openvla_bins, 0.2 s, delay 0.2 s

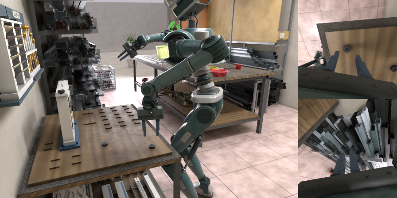R -207 -299 1575, -79 53 32, -59 -80 -13, 13. L 10 153 978, 4 95 30, -100 5 -2, 46. Base. Camera 532, -3 -95 -30

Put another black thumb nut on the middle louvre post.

128 128 128 128 128 128 30 129 150 135 128 121 126 106 128 128 128
